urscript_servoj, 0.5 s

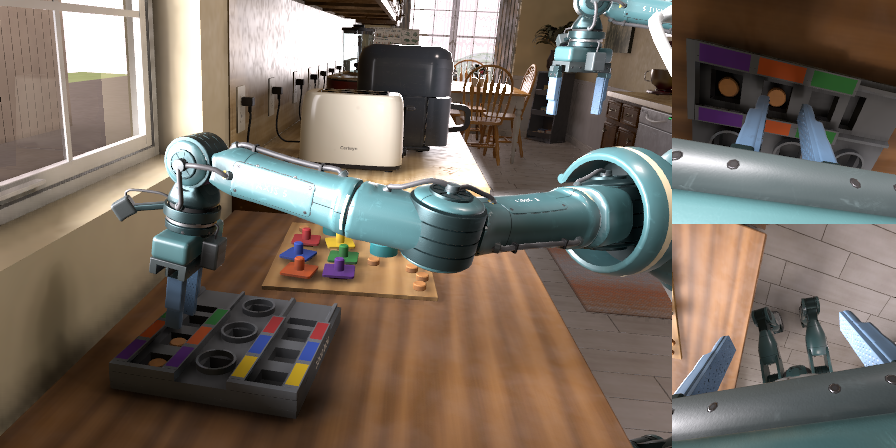R joints 146 12 -116 75 -35 98 -127, 414 -47 298, 0 0 -100, 0 -100 0, 110. L joints 77 103 -67 55 86 -92 7, 201 792 63, 8 11 -99, 82 -58 0, 31. Torso joints 244. Base. Camera -530 900 416, 87 -39 -30, -39 -92 4
servoj([2.5564, 0.2097, -2.0262, 1.3021, -0.6154, 1.7039, -2.2168]) # right
rq_move(0) # right
servoj([1.3416, 1.8001, -1.1744, 0.9559, 1.4985, -1.6001, 0.1162]) # left
rq_move(183) # left
set_torso([0.244])
set_base([0.000, 0.000, 0.0000])

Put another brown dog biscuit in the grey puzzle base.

servoj([2.5560, 0.2103, -2.0265, 1.3030, -0.6157, 1.7029, -2.2168]) # right
servoj([1.3917, 1.8423, -1.1575, 1.3900, 1.5199, -1.7240, 0.5030]) # left
rq_move(170) # left
set_base([0.000, 0.000, -0.0004])
